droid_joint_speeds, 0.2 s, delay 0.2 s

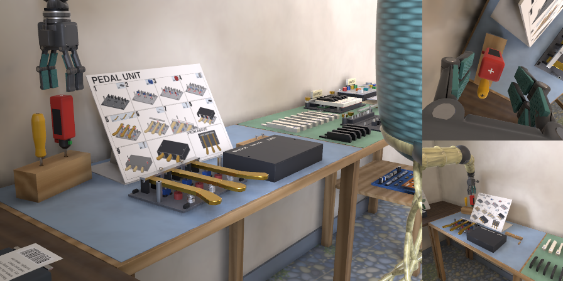R joints 99 -3 57 49 -60 -72 -60, 938 135 256, 0 0 -100, -97 -25 0, 69. Torso joints 803. Camera -124 826 432, 62 -74 -26, -76 -65 0

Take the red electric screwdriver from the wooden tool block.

[-0.17, -0.02, 0.05, -0.07, -0.13, 0.05, 0.00, 0.46, 0.001]
